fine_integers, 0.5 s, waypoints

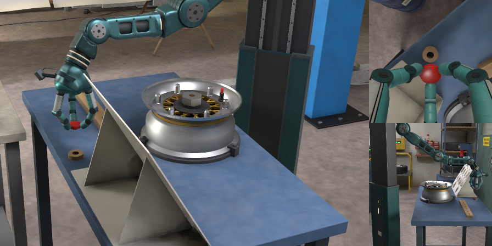R 524 -405 104, 0 0 -100, -90 43 0, 29, tips 0 -23 153, 20 11 153, -20 11 153. Base. Camera 1811 284 813, -86 -26 -44, -31 95 4
52416,-40524,10424,-16789,26525,9,2898,0,-2268,15264,1990,1149,15256,-1967,1135,15253,0,0,0

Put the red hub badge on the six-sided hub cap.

50773,-39396,13267,-16568,26396,-1216,1400,0,-1835,15121,1430,772,15042,-1408,760,15038,-27,0,-2
